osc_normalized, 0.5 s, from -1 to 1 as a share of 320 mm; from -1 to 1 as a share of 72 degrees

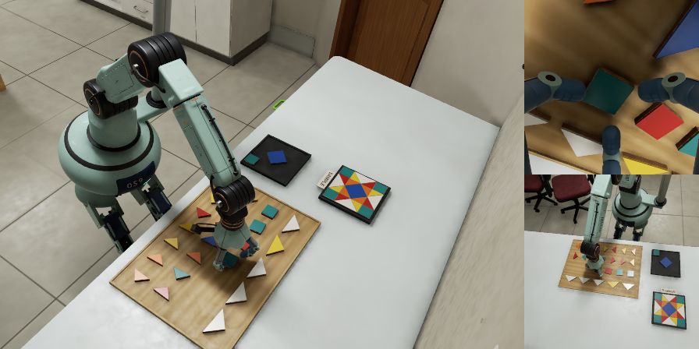R 511 -13 29, 0 0 -100, -29 96 0, 50, tips 0 -33 134, 29 17 134, -28 16 133. Base. Camera 987 -475 1036, -45 53 -72, 70 71 8

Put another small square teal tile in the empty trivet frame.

[0.002, 0.002, -0.059, 0.000, 0.000, 0.000, 0.31, 0.000, 0.003, -0.003, -0.003, -0.004, -0.003, 0.000, 0.000, 0.000, 0.000, 0.000, 0.000]
